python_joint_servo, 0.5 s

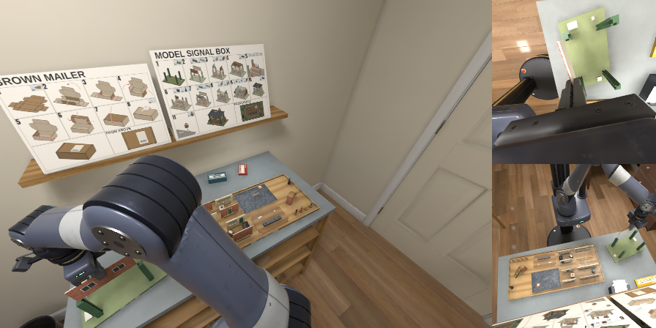R joints -46 36 76 -1 68 -54, 400 354 206, 0 -1 -100, 98 19 0, 3. Torso joints 516. Base. Camera 16 112 755, 68 -39 -62, -50 -87 0
arm.servo_j([-0.808, 0.629, 1.326, -0.010, 1.191, -0.951])
arm.gripper.move(0.003)
torso.move(0.516)
base.move(0.000, 0.000, 0.000)

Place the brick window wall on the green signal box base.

arm.servo_j([-0.781, 0.643, 1.351, 0.034, 1.125, -0.991])
arm.gripper.move(0.000)
